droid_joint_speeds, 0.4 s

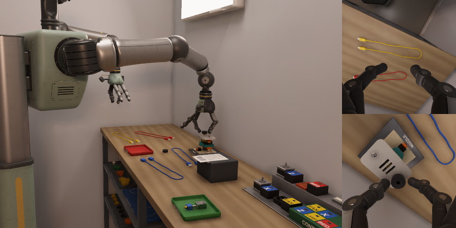R joints 99 14 -118 50 -75 23 9, 685 -194 110, 0 0 -100, -48 88 0, 30, tips 0 -25 145, 23 102 129, 0 23 146, -23 103 129. L joints 128 49 -127 110 -75 20 55, 502 306 210, 0 -1 -100, 0 100 -1, 39, tips 0 29 145, 23 -102 129, 0 -28 146, -23 -103 129. Torso joints 769. Base. Camera -393 -1235 431, 63 76 -16, 77 -64 2

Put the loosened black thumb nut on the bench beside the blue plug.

[0.03, 0.00, -0.05, 0.05, 0.04, 0.02, 2.14, 0.79, 0.000, 0.008, 0.000, 0.000, 0.000, 0.000, 0.000, -0.006, 0.000, 0.000, 0.000, 0.000, 0.00, 0.00, 0.00, 0.00, 0.00, 0.00, 0.00, 0.68, 0.000, 0.000, 0.000, 0.000, 0.000, 0.000, 0.000, 0.000, 0.000, 0.000, 0.000, 0.000, 0.000, 0.000, 0.000, 0.000]
